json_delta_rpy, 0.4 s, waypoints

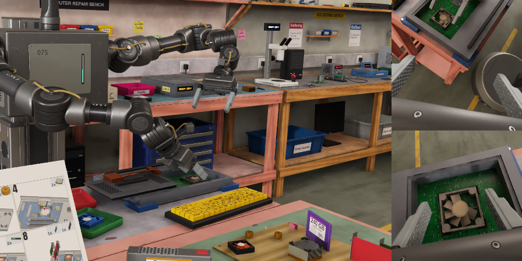R 543 248 836, -3 74 -67, 100 5 0, 76. L 394 426 1002, 30 -60 -74, -90 -44 0, 110. Camera 1819 -773 1327, -76 61 -22, 62 79 5

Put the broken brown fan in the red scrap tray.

{"right": {"position": {"x": 0.1, "y": -0.6, "z": -12.5}, "rotation": {"roll": 0.0, "pitch": 0.0, "yaw": -0.1}}, "left": {"position": {"x": -0.1, "y": -0.5, "z": -0.5}, "rotation": {"roll": -0.2, "pitch": 0.0, "yaw": 0.2}}}
